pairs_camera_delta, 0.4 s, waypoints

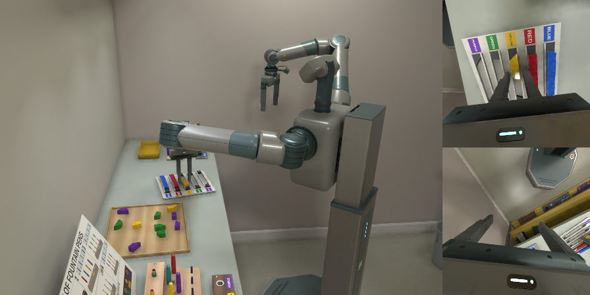R 257 -222 2093, 0 93 37, -56 31 -77, 128. L -176 153 1881, -1 93 38, -95 11 -28, 36. Base. Camera 886, 0 -93 -38

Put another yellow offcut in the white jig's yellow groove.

R: position x=+0 y=+0 z=+0 rotation rx=+0.1 ry=+0.0 rz=+0.0 | L: position x=-2 y=-23 z=-25 rotation rx=-0.1 ry=-5.7 rz=-2.4 | base forward=+0 left=+0 turn_left=+0.0
